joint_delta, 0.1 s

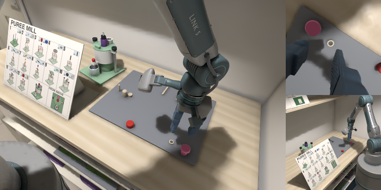R joints 32 33 110 5 40 -55, 466 -255 100, -1 7 -100, -33 94 7, 41. Torso joints 234. Base. Camera 113 -322 546, 64 36 -68, 54 -84 6

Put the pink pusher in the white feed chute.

R534525488492493467500 B500500500
